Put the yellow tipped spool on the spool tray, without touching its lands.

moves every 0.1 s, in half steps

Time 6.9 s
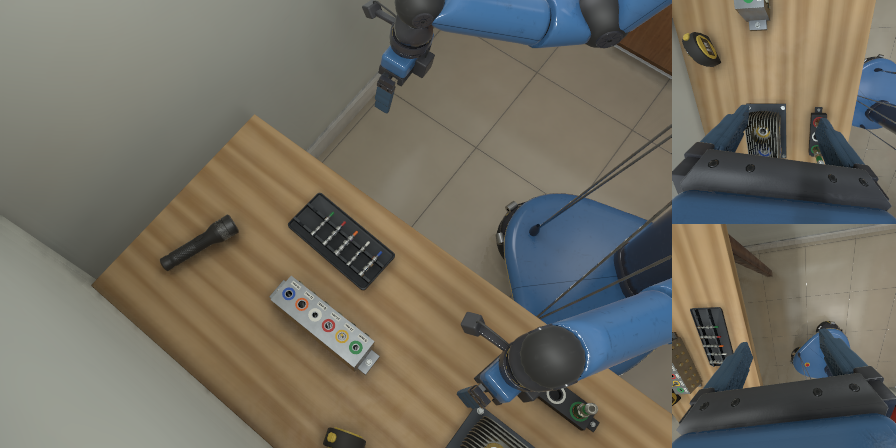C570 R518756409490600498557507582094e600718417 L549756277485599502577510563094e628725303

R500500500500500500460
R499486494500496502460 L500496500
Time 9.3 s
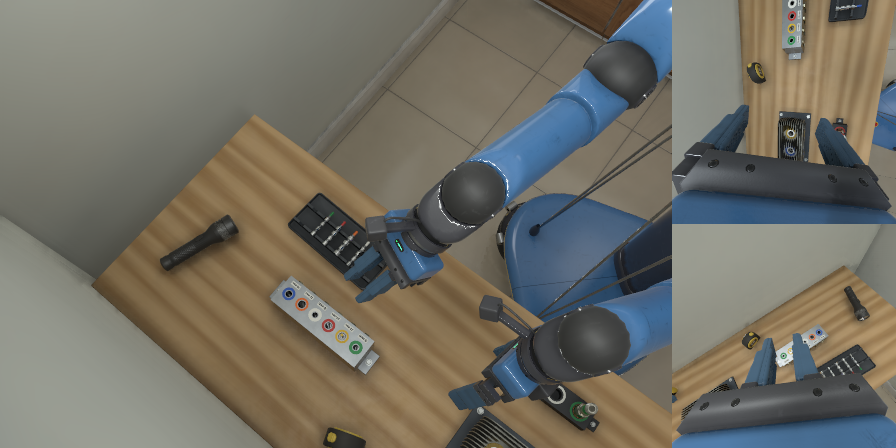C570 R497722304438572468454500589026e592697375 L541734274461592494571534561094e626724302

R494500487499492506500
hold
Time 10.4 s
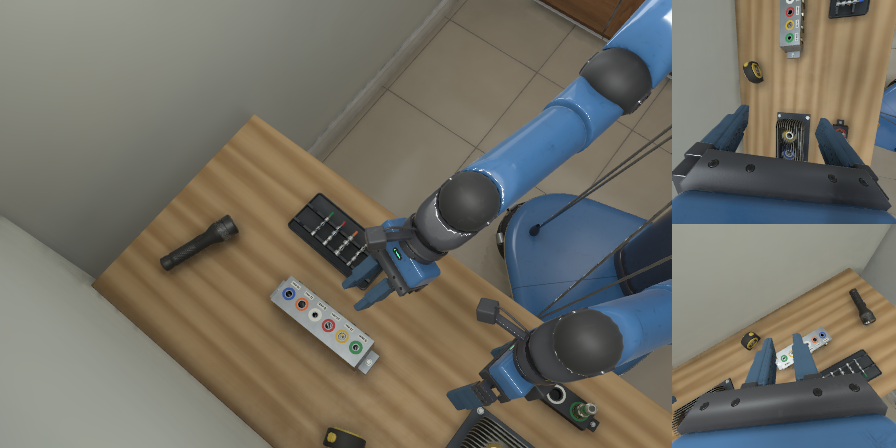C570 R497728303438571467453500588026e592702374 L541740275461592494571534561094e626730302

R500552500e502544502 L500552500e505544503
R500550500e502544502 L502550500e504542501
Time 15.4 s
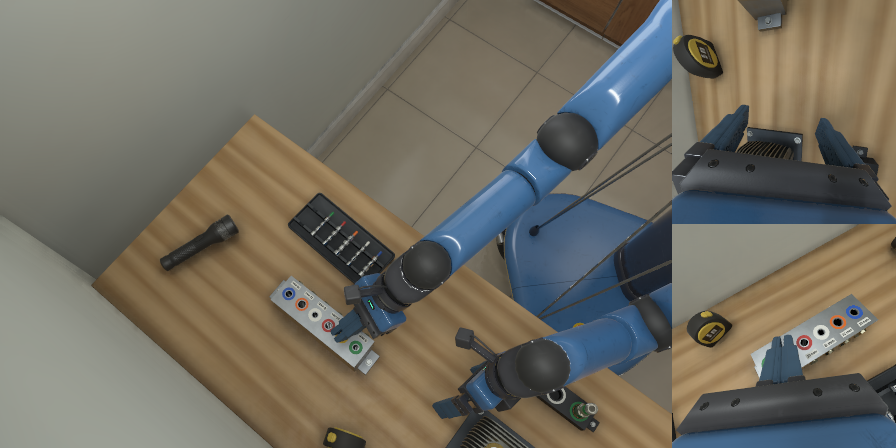C570 R489780299438571466453500588003e586739371 L541786275461592494571534561094e626776302

R500444500
R502442500
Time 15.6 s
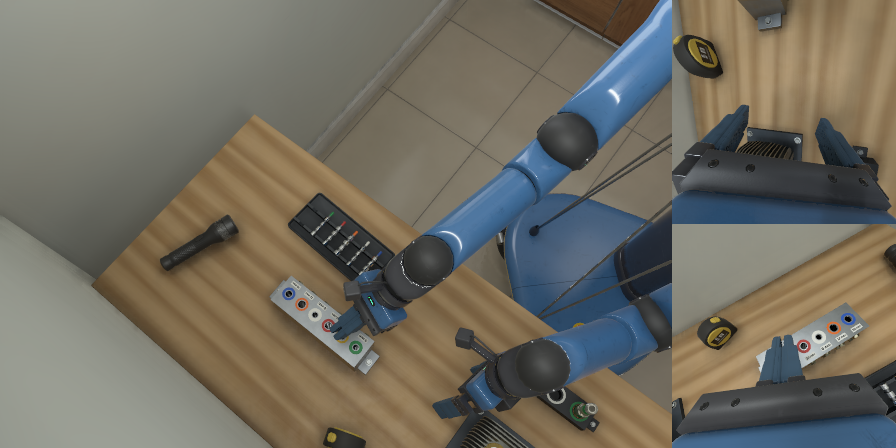C570 R489774299438571466453500588003e586739371 L541786275461592494571534561094e626776302

R502456500
R500480500
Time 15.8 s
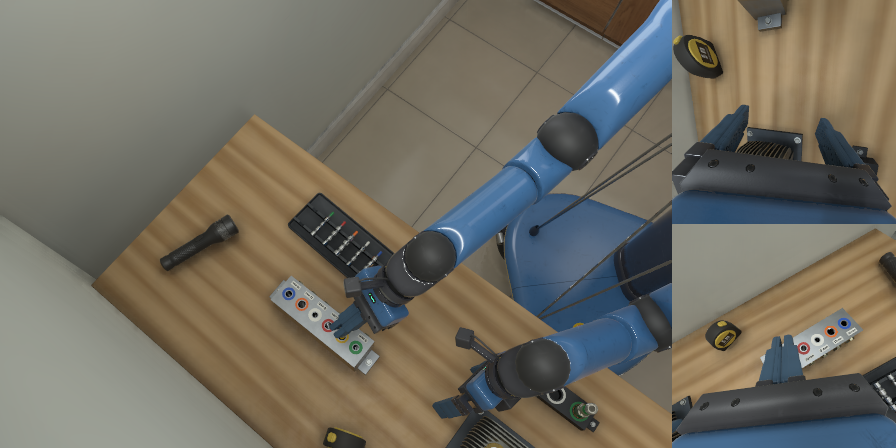C570 R489770299438571466453500588003e586738370 L541786275461592494571534561094e626776302

hold
hold
hold
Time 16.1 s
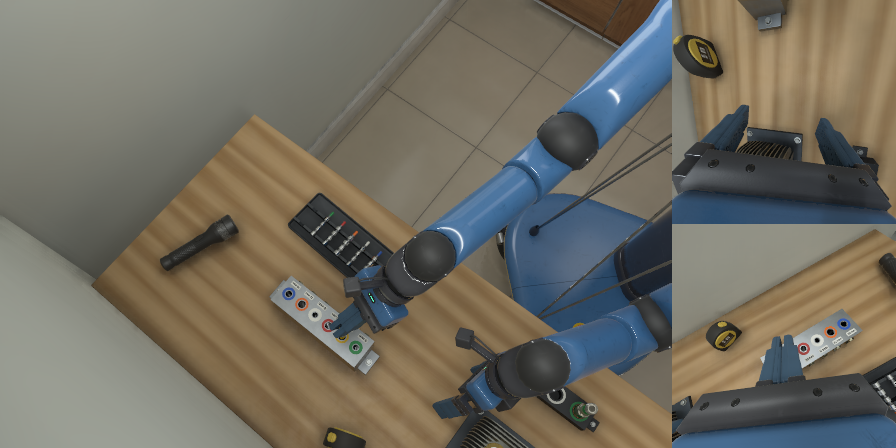C570 R489770299438571466453500588003e586738370 L541786275461592494571534561094e626776302

R501500504493510495500
R500500510486520488500
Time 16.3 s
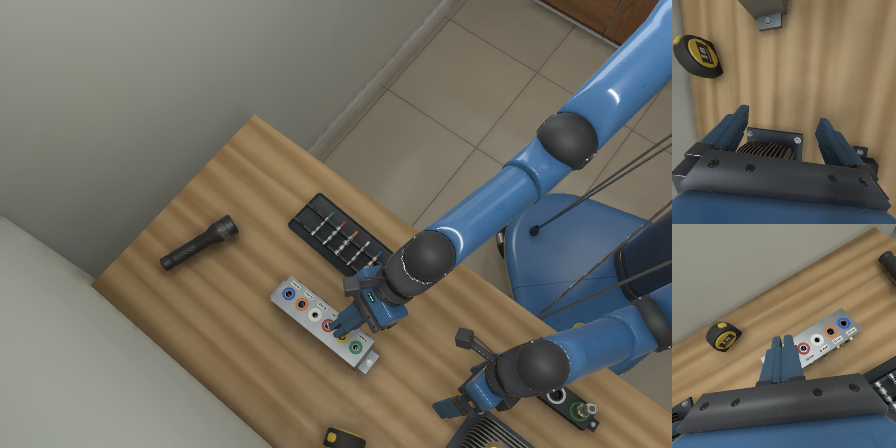C570 R489770299438571467455503590003e586738370 L541786275461592494571534561094e626776302

R499500518479530481500
R496502527472536476500
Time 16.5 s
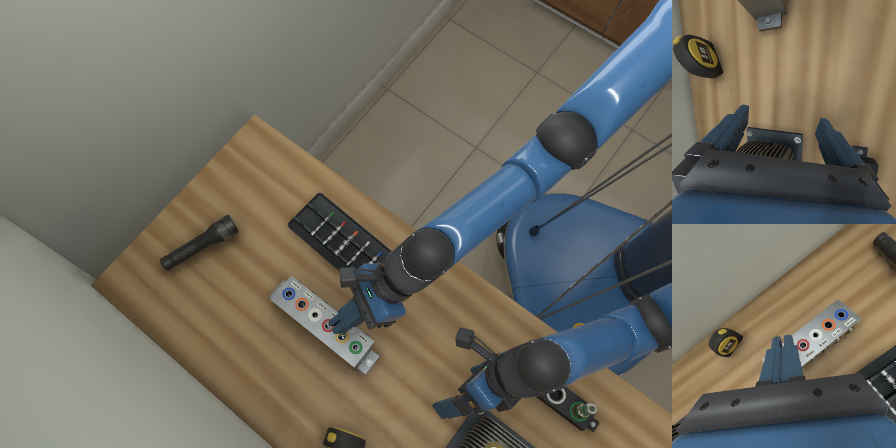C570 R489770301439572468466513593003e585738371 L541786275461592494571534561094e626776302

R496506533469540475500
R495508539469542475500
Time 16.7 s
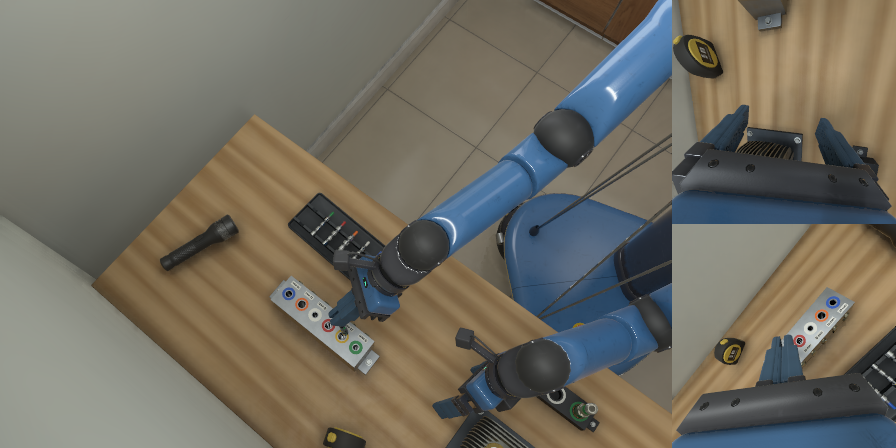C570 R488771305441574468483527595003e585739373 L541786275461592494571534561094e626776302

R493510544467542475500
R496512547467540475500
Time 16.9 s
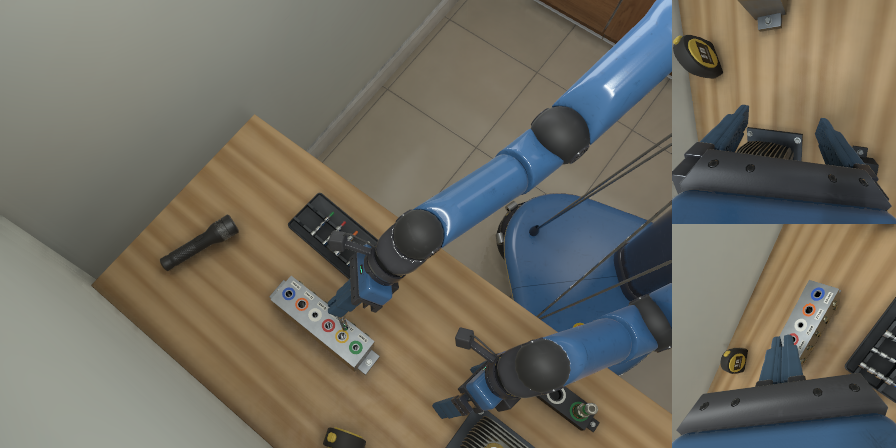C570 R487772309443576468501540592003e584741376 L541786275461592494571534561094e626776302

R495512552469540475500
R493514556469540475500
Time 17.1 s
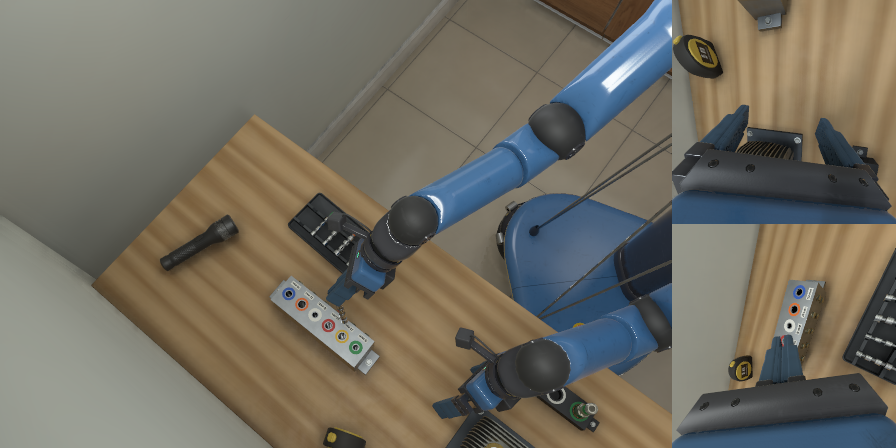C570 R487774315445577467519550585003e584744379 L541786275461592494571534561094e626776302

R492514558469540475500
R492516560469540475500
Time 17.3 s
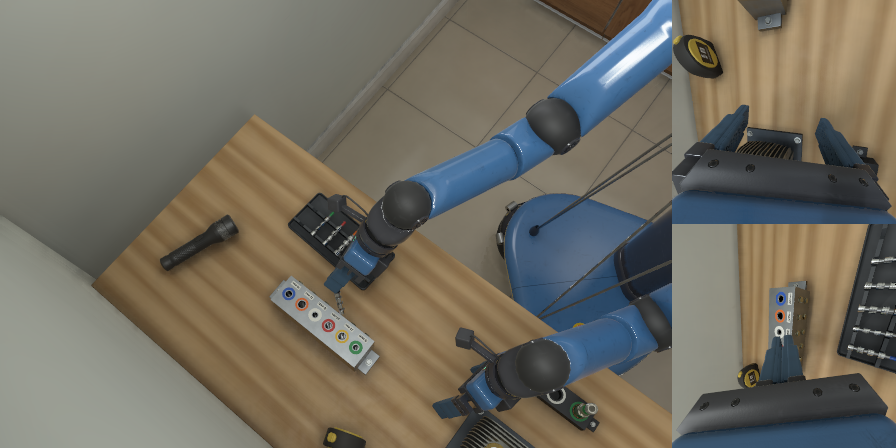C570 R486775322447578466537557574003e583746383 L541786275461592494571534561094e626776302

R490516563469542475500
R490516563469542475500
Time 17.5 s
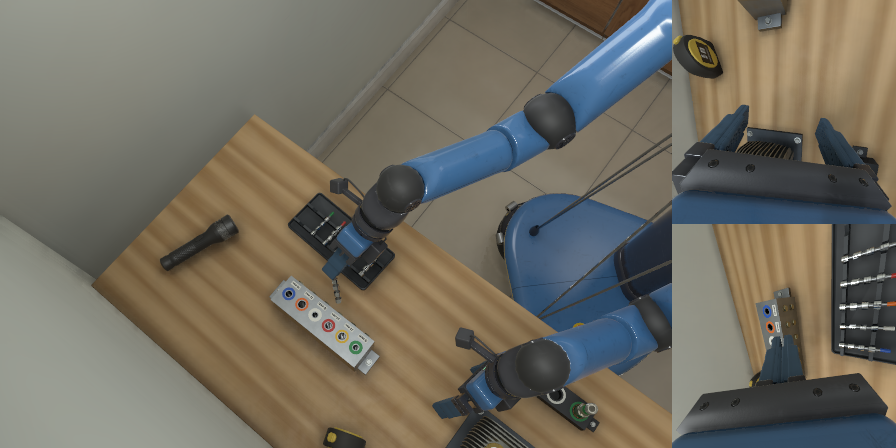C570 R485777329449579465553561559003e583749387 L541786275461592494571534561094e626776302

R492516562469540475500
R493518564469540475500
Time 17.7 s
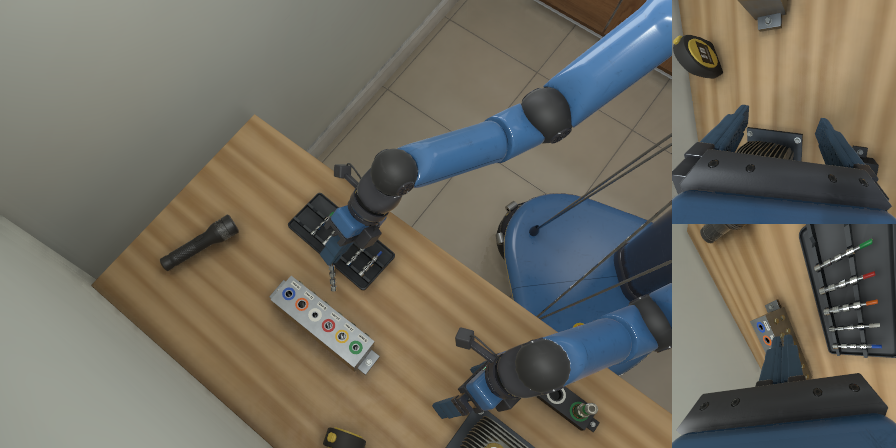C570 R484779336451579463567561542003e583751391 L541786275461592494571534561094e626776302

R491520564469540475500
R490520563469540475500
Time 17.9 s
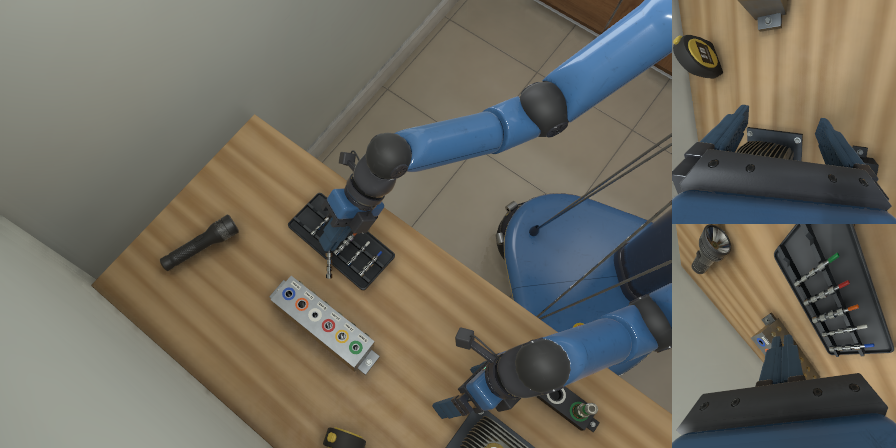C570 R483781343453579461578558523003e583753395 L541786275461592494571534561094e626776302

R492520560469542475500
R492522558467542475500
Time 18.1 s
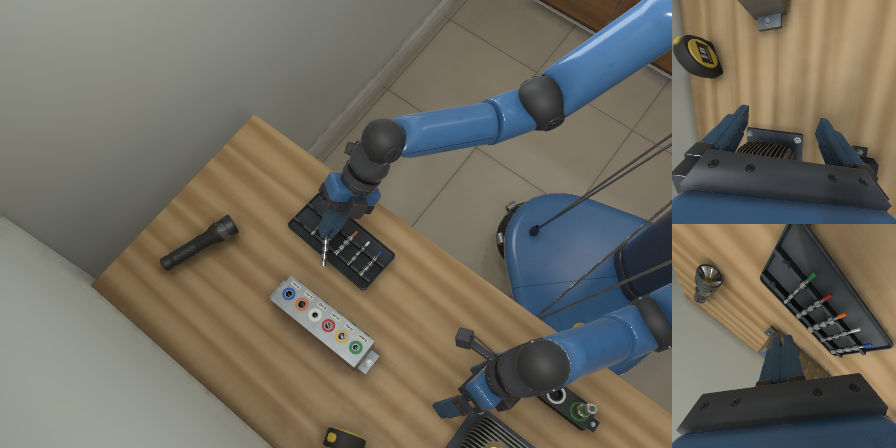C570 R482784350454579459586551503003e583754400 L541786275461592494571534561094e626776302

R491520556468540477500
R495520554469540475500
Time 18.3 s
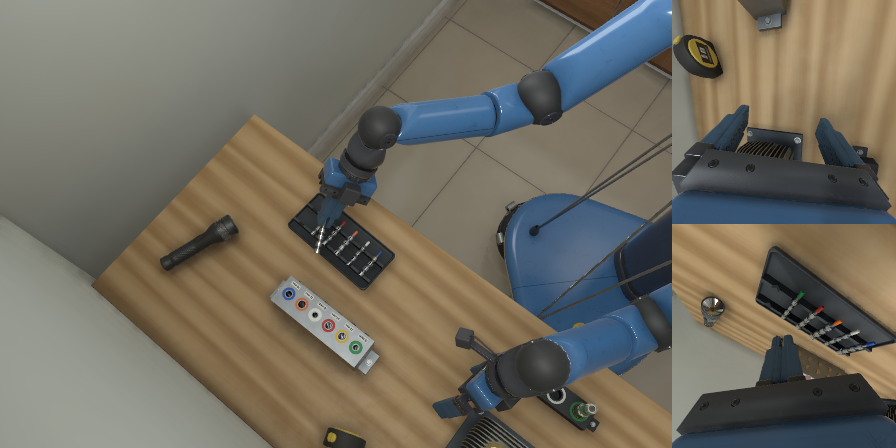C570 R482786356455578456589543483003e584756403 L541786275461592494571534561094e626776302

R494520550469540475500
R494522546469540475500
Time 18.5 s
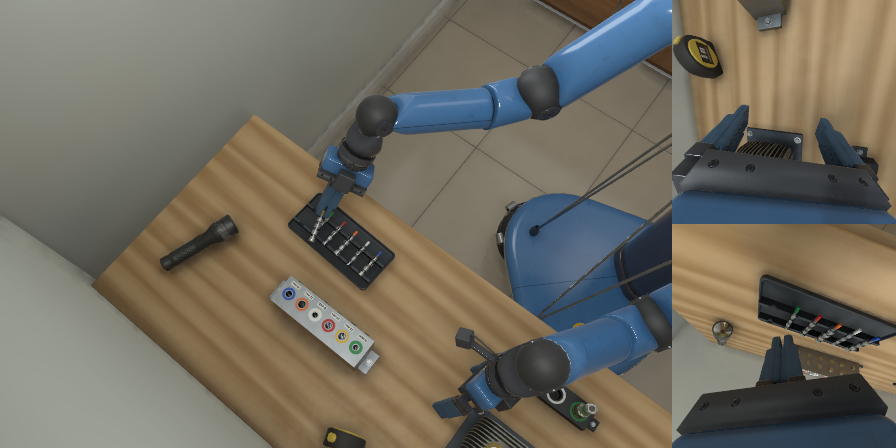C570 R481788362455576454588531465003e584757407 L541786275461592494571534561094e626776302

R495522539469542475500
R496518533470540477500
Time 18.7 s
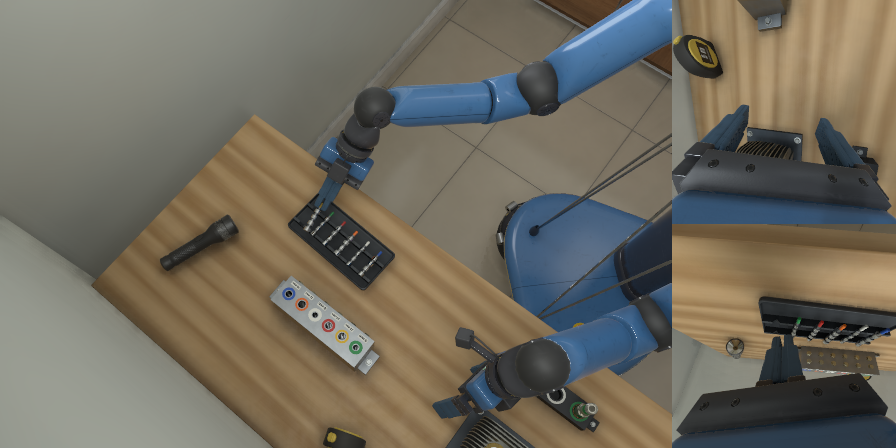C570 R480791366455575452583517448003e585758409 L541786275461592494571534561094e626776302

R498514525477532482500
R499510516484522487500
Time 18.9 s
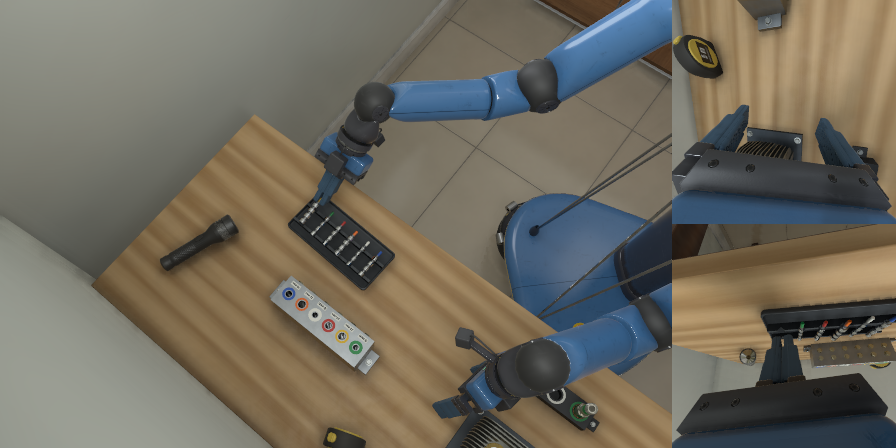C570 R480793369454574450577505436003e585759411 L541786275461592494571534561094e626776302

R499506508491512493500
hold
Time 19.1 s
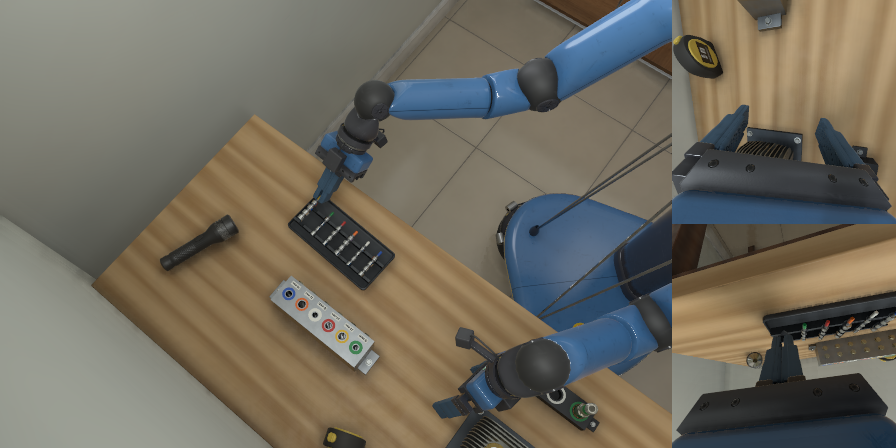C570 R480794370454573450573500432003e586760412 L541786275461592494571534561094e626776302

hold
hold
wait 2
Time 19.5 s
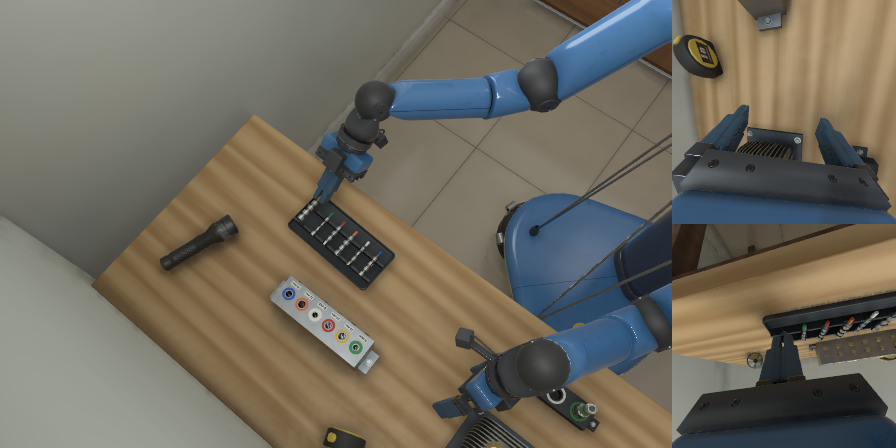C570 R480794370453573450573500432003e586760412 L541786275461592494571534561094e626776302

R500496500
hold
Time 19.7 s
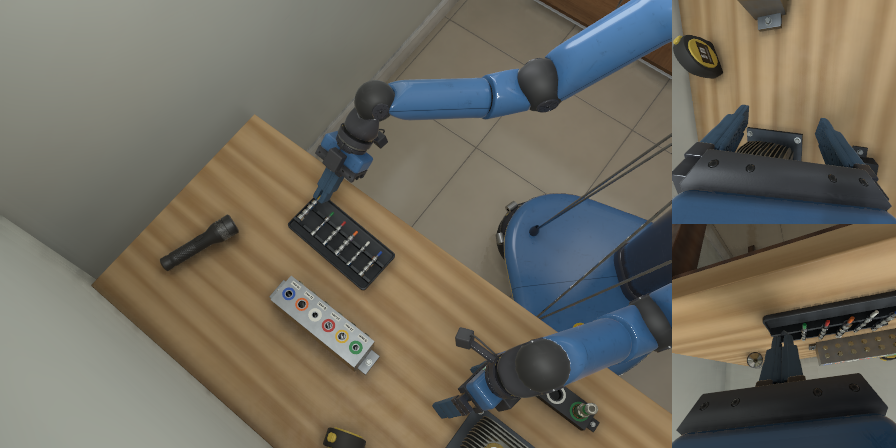C570 R480793370453573450573500432003e586760412 L541786275461592494571534561094e626776302

hold
hold
R502510500
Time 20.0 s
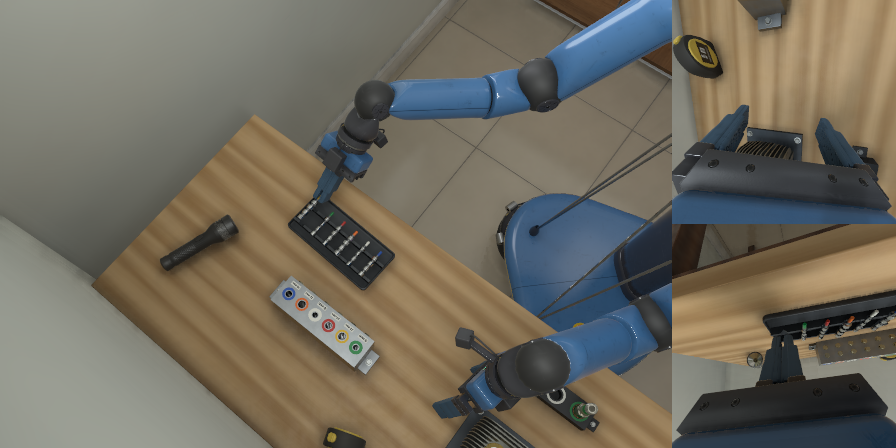C570 R480793370453573450573500432003e586760412 L541786275461592494571534561094e626776302

R502518500
R502524500
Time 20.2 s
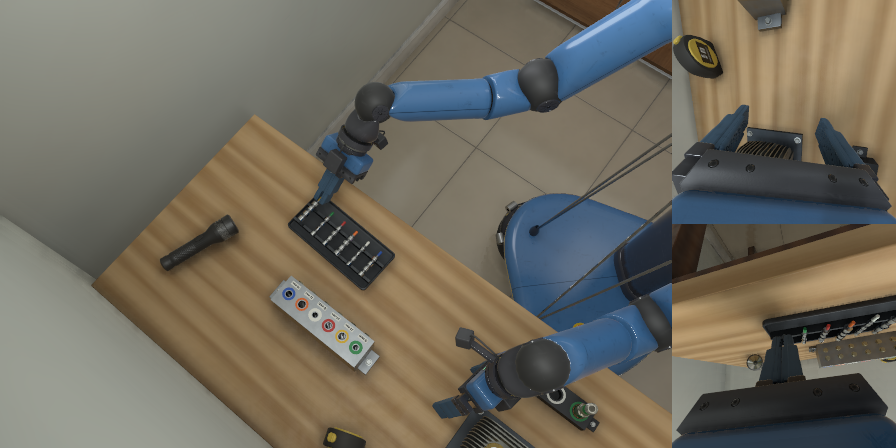C570 R480795370454573450573500432003e586760412 L541786275461592494571534561094e626776302

R500524500
R500518500
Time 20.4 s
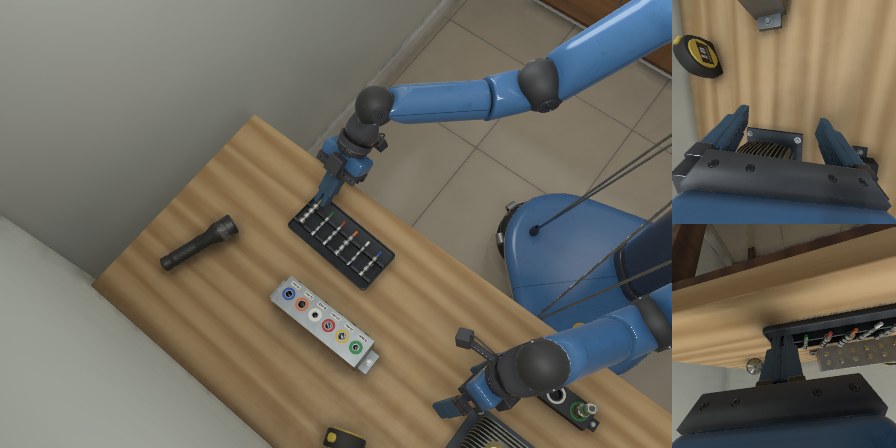C570 R480798370454573450573500432003e586760412 L541786275461592494571534561094e626776302

R500508500
hold
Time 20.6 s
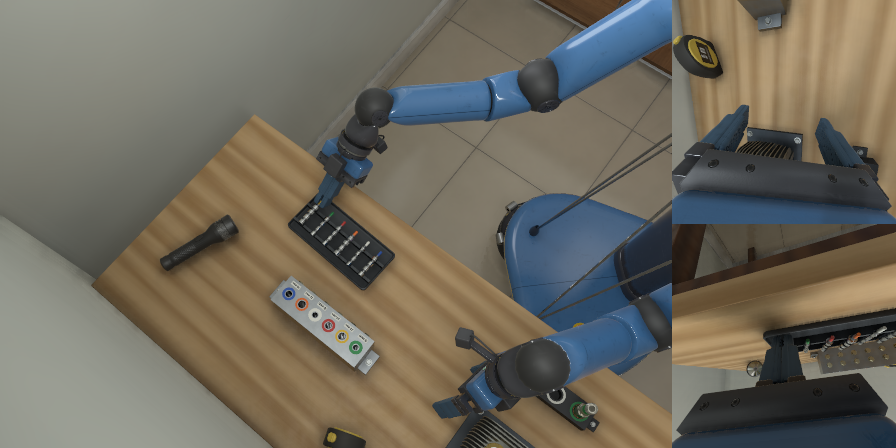C570 R480799370453573450573500432003e586760412 L541786275461592494571534561094e626776302

hold
R502500500
hold
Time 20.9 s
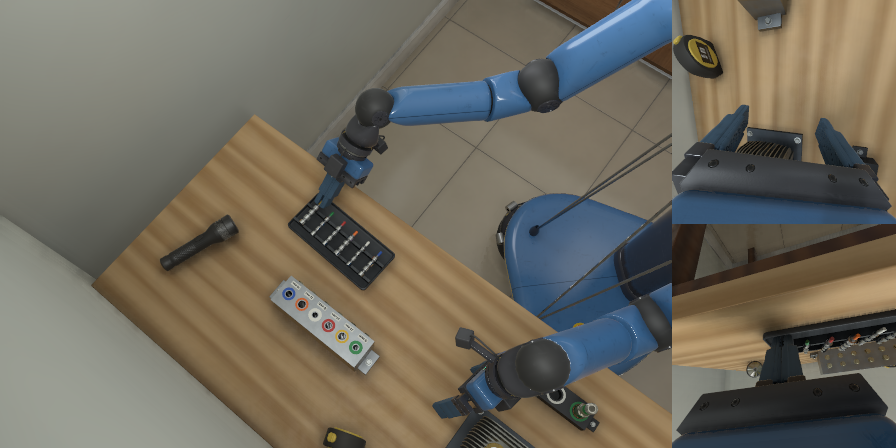C570 R480800370454573450573500432003e586760412 L541786275461592494571534561094e626776302

hold
hold
R500498500500500498518
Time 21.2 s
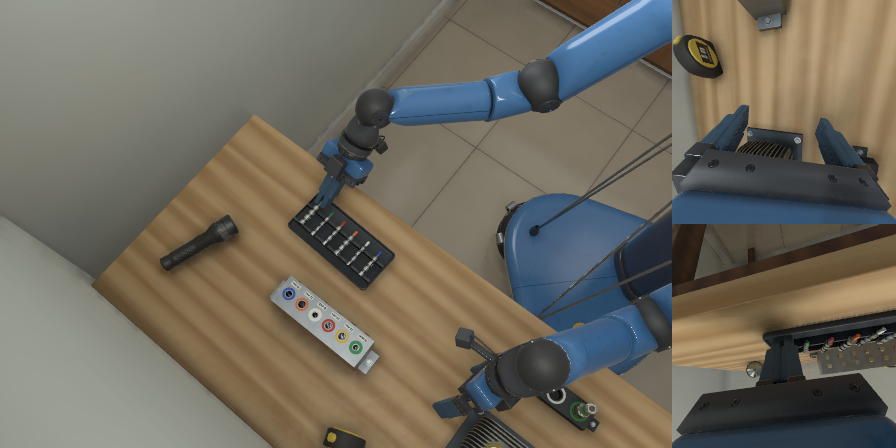C570 R480800370454573450573500432003e586760412 L541786275461592494571534561094e626776302

hold
hold
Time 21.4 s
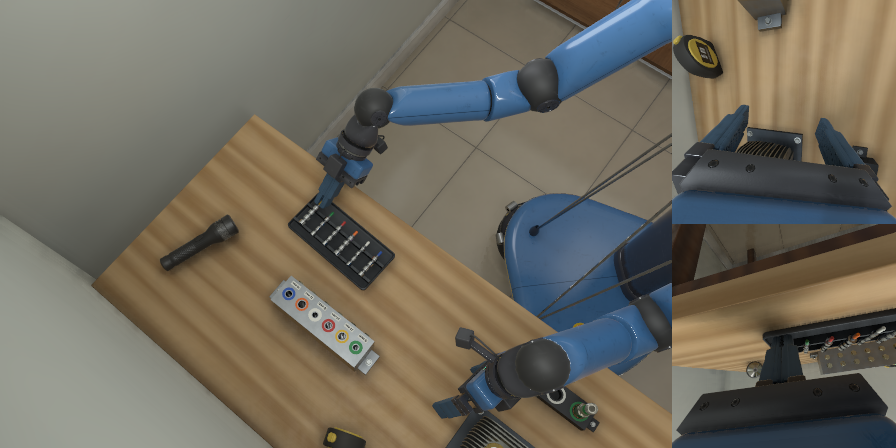C570 R480800370454573450573499432003e586760412 L541786275461592494571534561094e626776302

R500500502
hold
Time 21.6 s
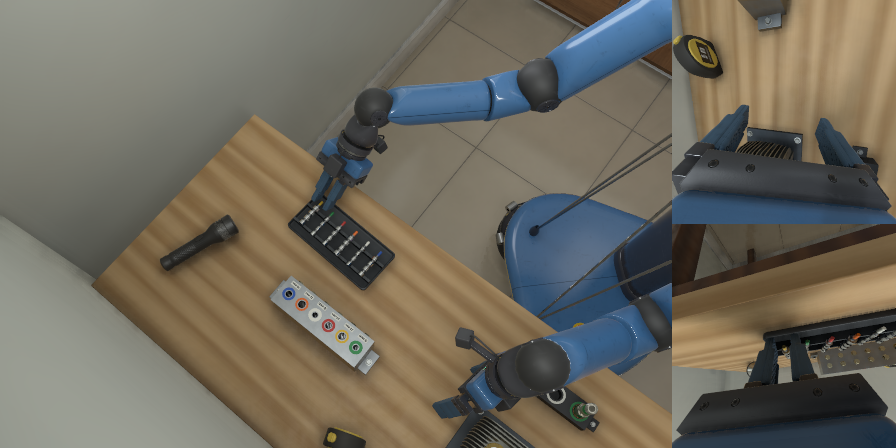C570 R480800370454573450573499432022e586760412 L541786275461592494571534561094e626776302

hold
R500492500504500497500
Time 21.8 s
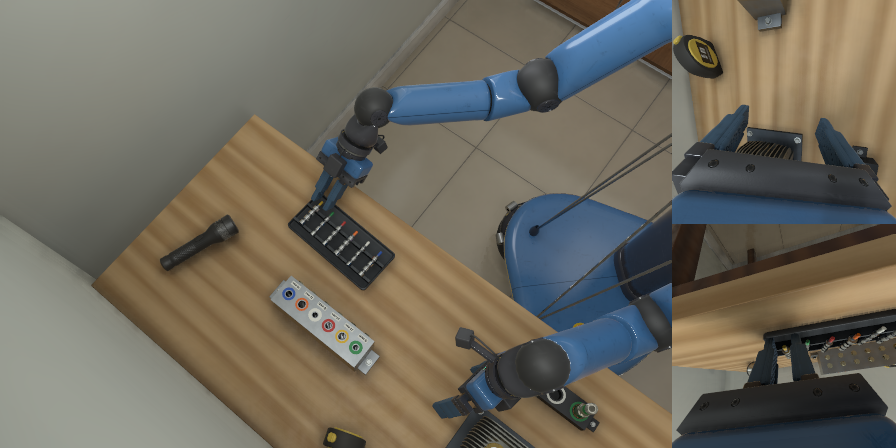C570 R480800370454574450573499432021e586760412 L541786275461592494571534561094e626776302

R500480502507500495500
R502464502514500487500
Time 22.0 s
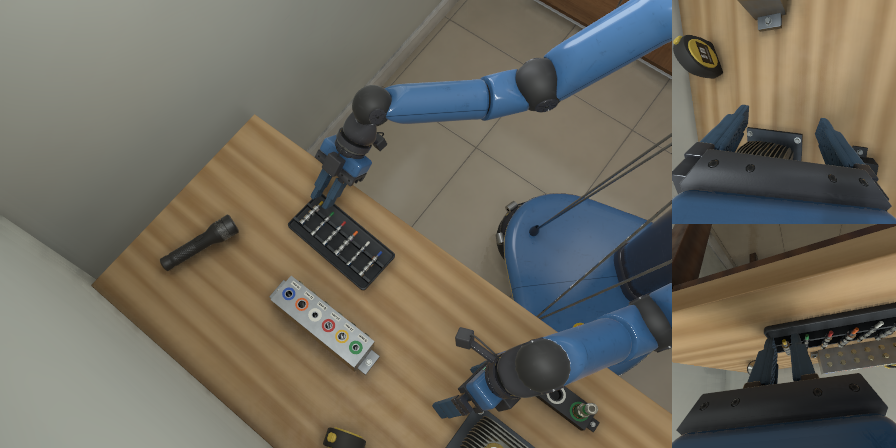C570 R480797371457577453573500432021e585759411 L541786275461592494571534561094e626776302

R507450505521500480500
R507436507527500477500
